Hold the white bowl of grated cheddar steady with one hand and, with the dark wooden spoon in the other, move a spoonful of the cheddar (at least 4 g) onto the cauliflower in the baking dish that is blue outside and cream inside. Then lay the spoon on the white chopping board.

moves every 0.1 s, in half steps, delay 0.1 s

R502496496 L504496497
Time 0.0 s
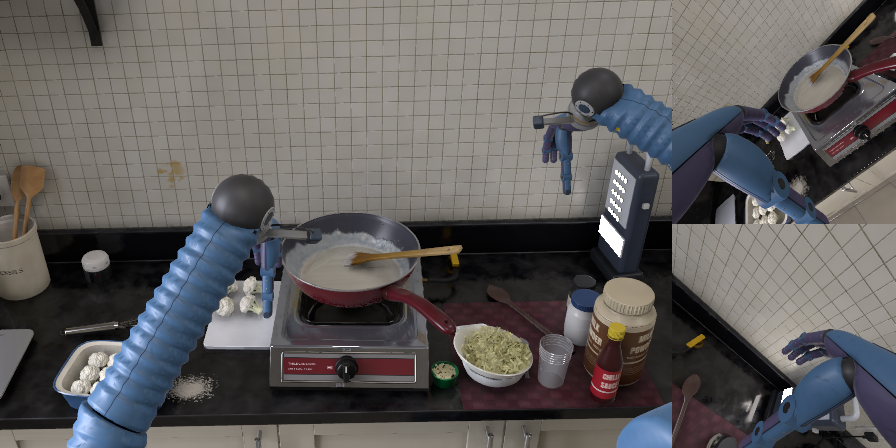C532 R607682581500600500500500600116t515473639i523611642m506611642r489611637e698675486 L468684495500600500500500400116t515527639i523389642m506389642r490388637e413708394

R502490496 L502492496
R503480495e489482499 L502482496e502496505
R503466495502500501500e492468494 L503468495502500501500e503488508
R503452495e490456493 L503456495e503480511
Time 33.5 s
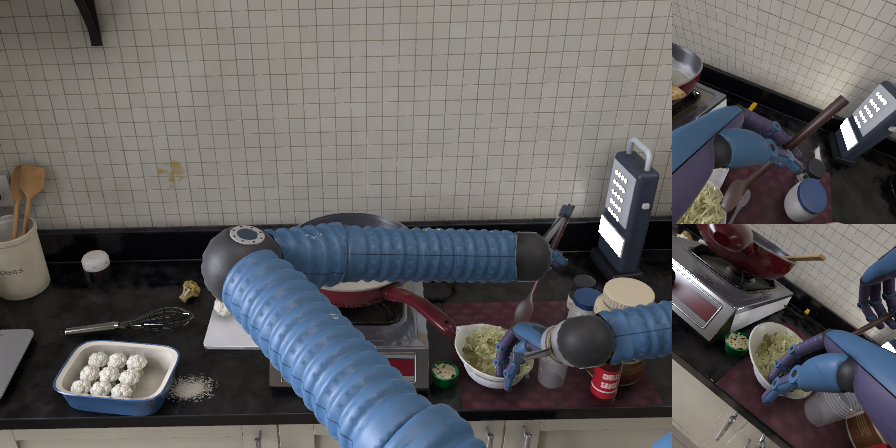C532 R572745503473596510488486598012t515525644i523551642m506554642r489557637e713687478 L602710546575555536553482417000t514465644i523452642m506456641r489445638e463652464

Lr501503499
hold
L499500497499496502500e504514505
L496506498500490504500e507524508
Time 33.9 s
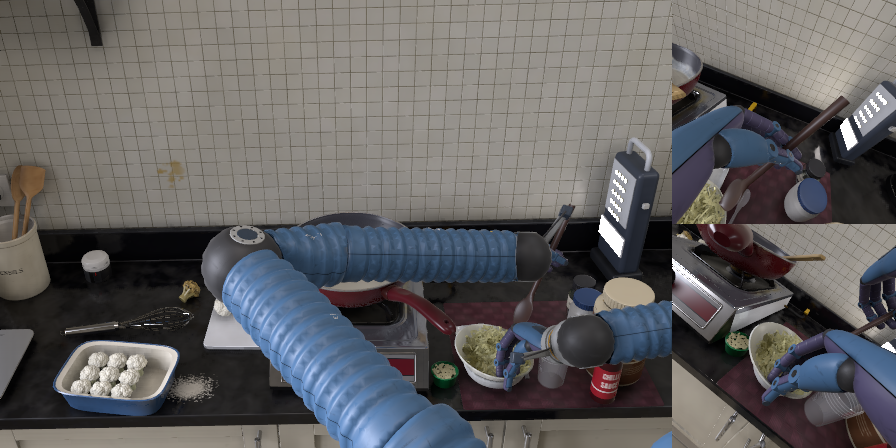C532 R572745503473596510488486598012t515525644i523551642m506554642r489557637e713687478 L602710546575555536553482417000t514465644i523452642m506456641r490446637e463652464

L492514498500484509500e514532512
Re500502500 L490520497499478511500e519542516
L491530495496480512500e517560515
L494516499496488507500e511542510
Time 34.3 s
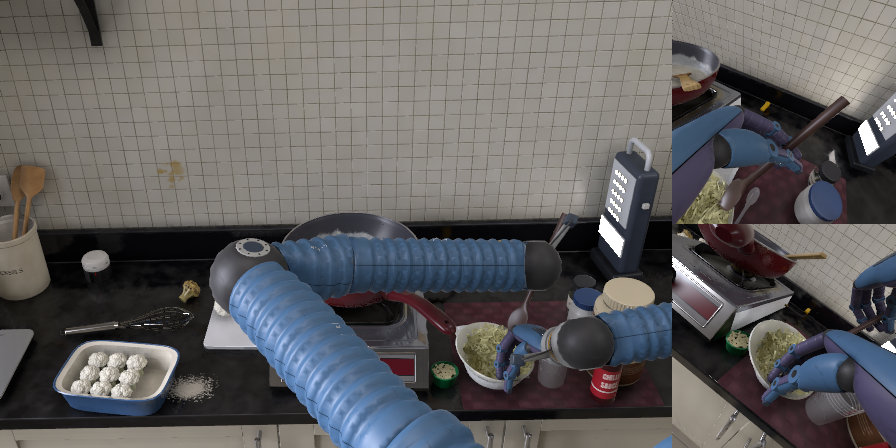C532 R572746503473596510488487598012t515525644i523550642m506554642r489557637e713688478 L599715546566560544564485425000t514465644i523452642m506456641r490446637e465659466

Rt501506500i499495499m500498500r500499500e498506499 L496530495495496506500
L496530495494500508500e506516505
L498510499495500509500e511502506
Rt500506500i499496499 L498530495491498509500e511510508
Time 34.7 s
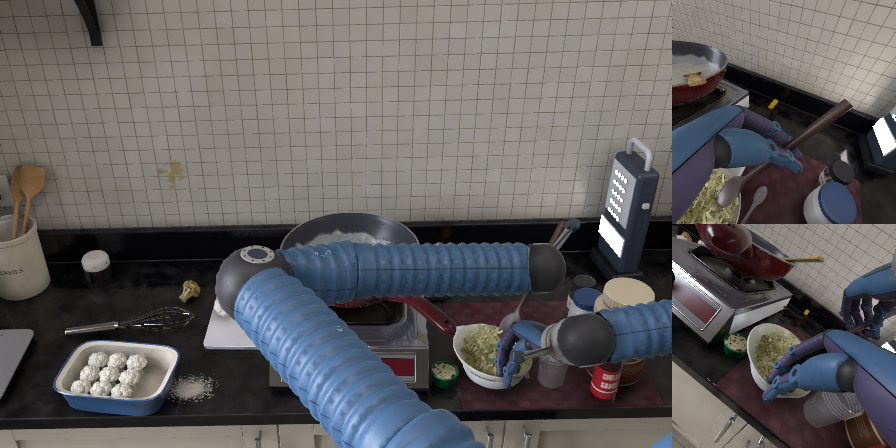C532 R572745503472596510488486598007t515528644i523549642m506553642r489556637e713687479 L597720546562565544567485427000t514465644i523452642m506456641r490447637e466663467

Rm500498499 L500516496494498508500e511494508
Rr500499500 L499530493491500509500
Ri500496499 L499524497491500509500
L498518499490498511500
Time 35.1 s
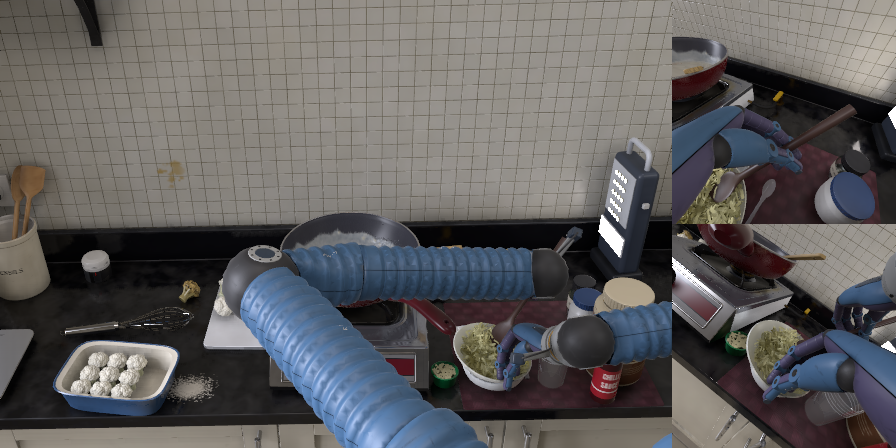C532 R572745503472596510488487598007t514528644i523548642m506552642r489556638e713687478 L597726545557572540569485429000t514464644i523452642m506456641r490448637e468664468

L499520497488498514500
Rm500498500 L504520497487500516500
Rt501507500 L503522499485500517500
Rr500498499 L502522501485498517500e531486518
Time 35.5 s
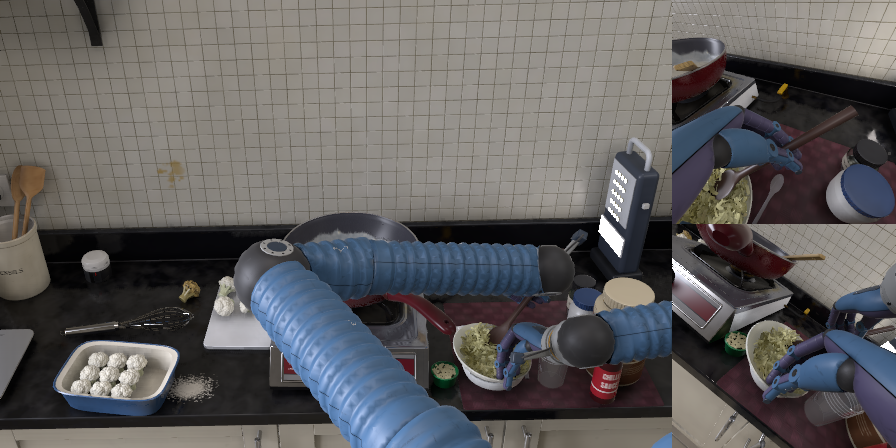C532 R572745503472596510488487598006t515528644i523548642m506552642r489556638e713687478 L596732545549580533571486431000t514464644i523452642m506456641r490448637e472663471

R501498498 L503522499485498517500
L503522499485498517500
L502522496485500517500
L498520495486500518500
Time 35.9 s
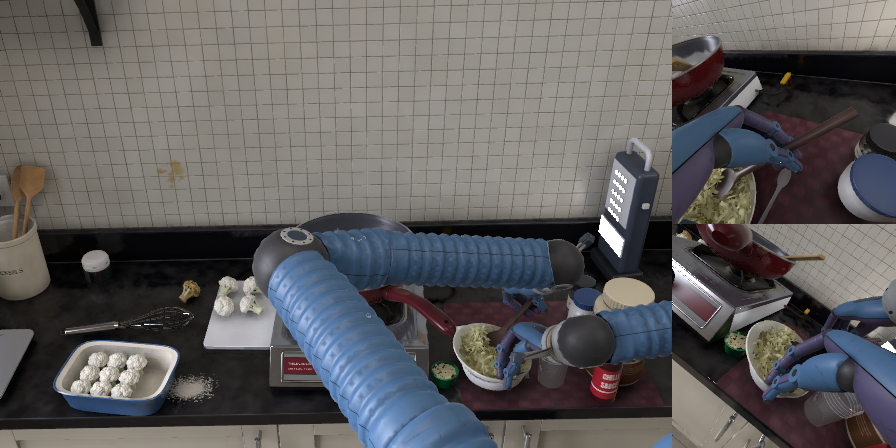C532 R573745503472596510488486598006t515528644i523547642m506552642r489555637e713687478 L596738544539589524573486433000t514464644i523452642m506456641r490448637e479660474

L495518493486500518500
L493518492485498517500
L494518490485498517500
L497518489485500517500e531494514
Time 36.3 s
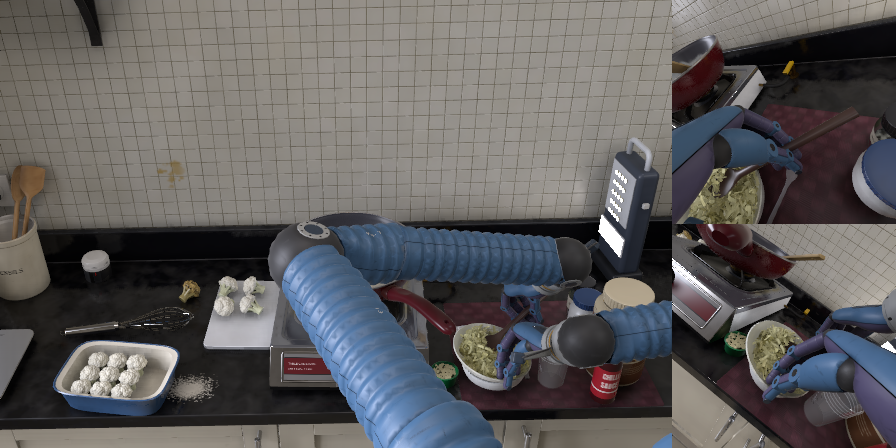C532 R573745503472596510488486598006t515528644i523547642m506552642r489555637e713687478 L594743543527595514575488435000t514464644i523452642m506456641r490448637e485660477

L496516491485498515500
L496512495487496516500
L495512497485496515500
L496508500485496515500
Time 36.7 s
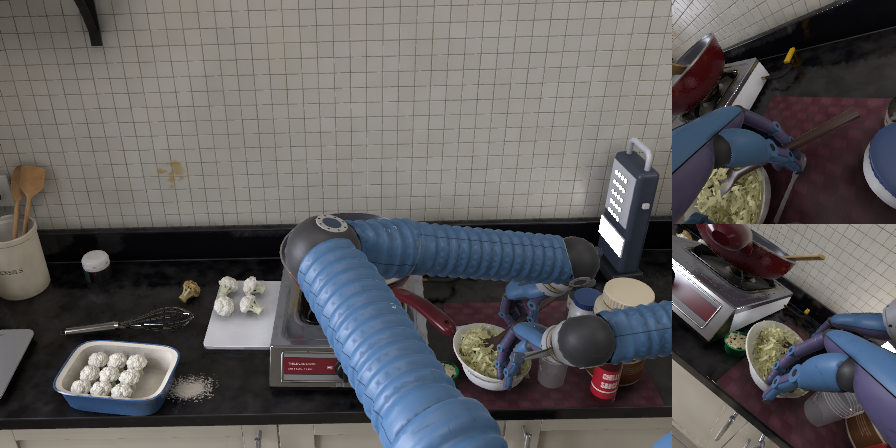C532 R573745503472596510488486598006t515528644i523547642m506552642r489555637e713687478 L592747541516599504577490438000t514464644i523452642m506456641r490448637e491658480

L496506503485496515500t503486498i497510496r499501500e544490514
L497504505485494515500e544484514
L496502507485492512500
L495502509485492512500r500502499
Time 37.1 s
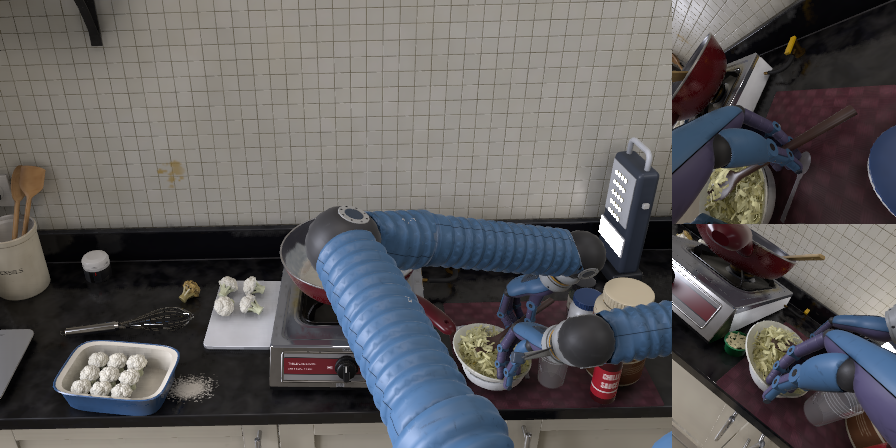C532 R573745503472596510488486598006t515528644i523547642m506552642r489555637e713687478 L591749541506600493581491442000t515464644i523451642m506456641r489449637e499656482

L495500509485492512500
L495496509485492512500
Re500504500 L498488508486492513500e544498511
L500476509487492511500e544492511
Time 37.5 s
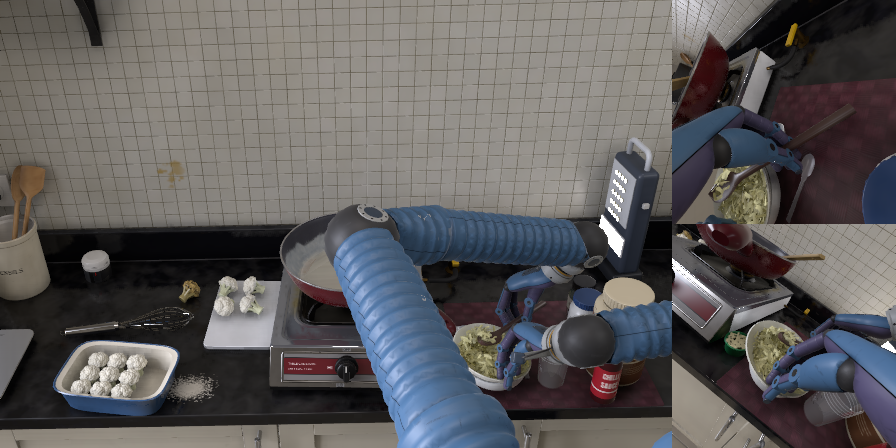C532 R573745503472596510488486598006t515528644i523547642m506552642r489555637e713687478 L590749543498598482585492448000t515464644i523451642m506456641r489449636e506657485

Re503504499 L505462507490494511500e537488508
L506450505e525482504
L507458499498498504500e521480502
L507442504503500504500e523450499
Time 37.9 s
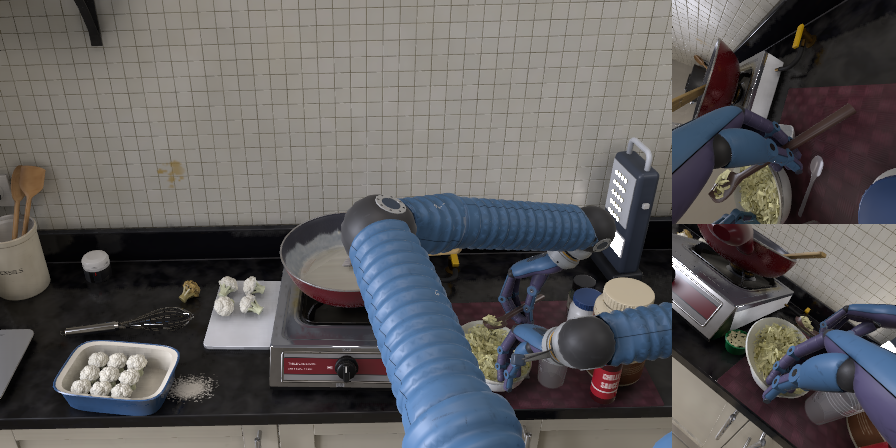C532 R573746503472596509488487598006t515528644i523547642m506551642r489555637e713687478 L590744544493597476587494451000t515464644i523451642m506456641r489449636e512654486

L506448501e526444498
L504464497501500503500
L503474499
Rm500498499
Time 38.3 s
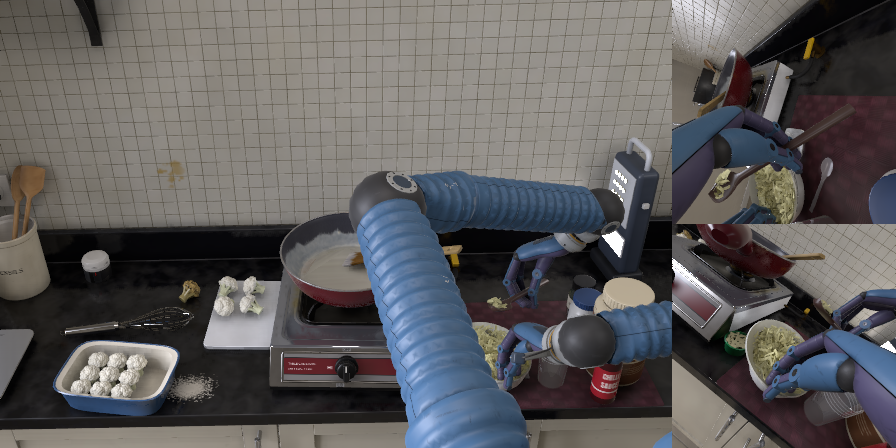C532 R573745503472596510488487598004t515529644i523546642m506551642r489555637e713687478 L591733545491597477587497452000t515464644i523451642m506456641r489449636e515643485

Ri499497498 Lt501486498r500500501
hold
hold
Lt502486498r500503499
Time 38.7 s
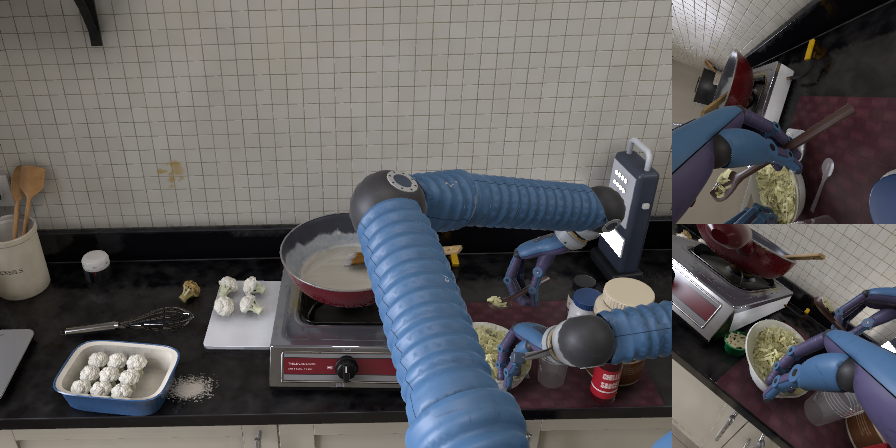C532 R573745503472596510488487598004t515529644i523546641m506551642r489555637e713687478 L592733545491597477587496452000t514464644i523451642m506456641r489448638e515643485

hold
L497496496
L495496497
hold
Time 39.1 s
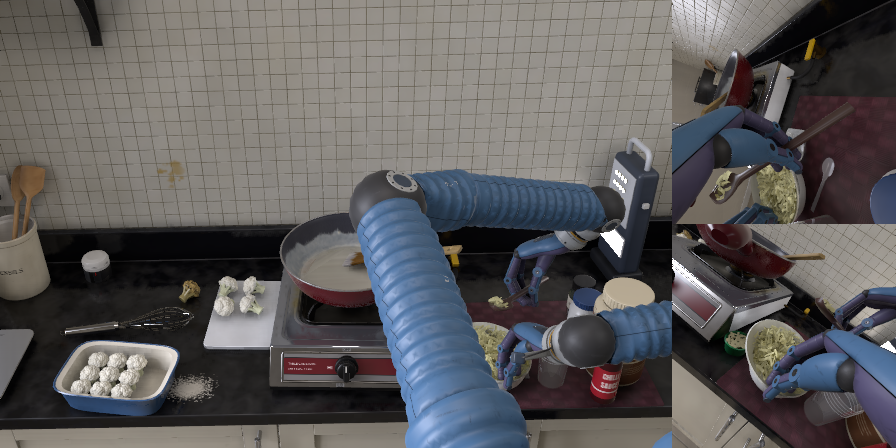C532 R573745503472596510488487598004t515529644i523546641m506551642r489555637e713687478 L592733545491597477587496452000t514464644i523451642m506456641r489450637e515643485

hold
hold
hold
hold
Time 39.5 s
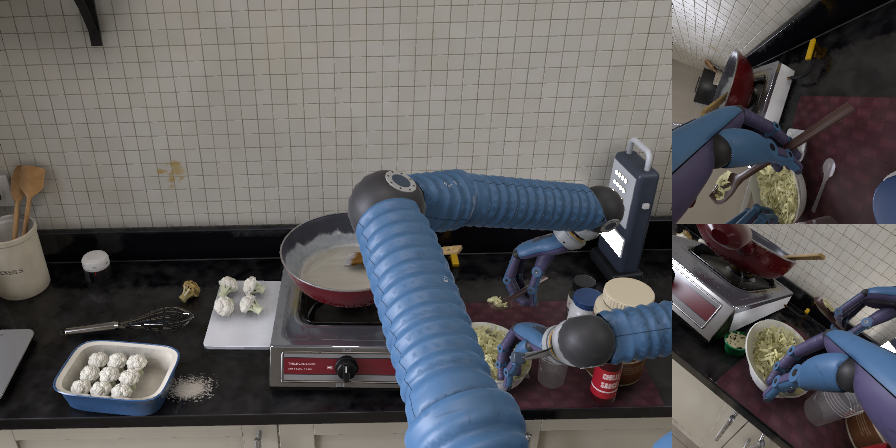C532 R573745503472596510488487598004t515529644i523546641m506551642r489555637e713687478 L591733545491597477587496452000t514464644i523451642m506456641r489450637e515643485

hold
hold
hold
hold
